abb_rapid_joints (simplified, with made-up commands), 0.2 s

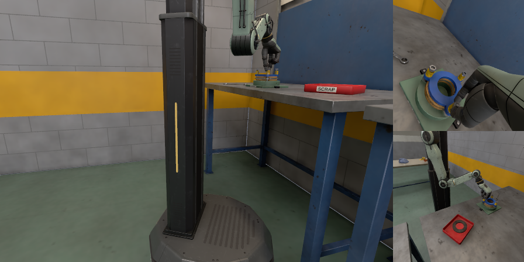R joints -77 8 112 -13 -85 20, 230 513 972, -1 1 -100, 58 81 0, 1, tips 20 41 148, 22 70 150, 8 52 80, -13 49 71. Torso joints 746. Base. Camera 151 -890 942, -24 94 -26, 97 25 1
MoveAbsJ [-76.5,8.3,111.8,-12.9,-85.0,19.6], v10, fine, tool0;
g_MoveTo 1.0;
Set_thumb [19.5,41.2,147.8];
Set_index [21.8,70.2,149.9];
Set_middle [8.2,52.4,79.6];
Set_ring [-13.4,48.9,71.4];
Set_torso [746.3];
Set_base [0.0,0.0,0.0];

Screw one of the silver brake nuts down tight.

MoveAbsJ [-79.2,8.9,111.0,-19.7,-87.9,29.0], v150, fine, tool0;
g_MoveTo 0.0;
Set_thumb [25.6,76.8,131.3];
Set_index [28.7,33.0,130.1];
Set_middle [8.2,52.4,77.9];
Set_ring [-13.4,49.6,68.8];
Set_base [0.1,0.0,0.0];
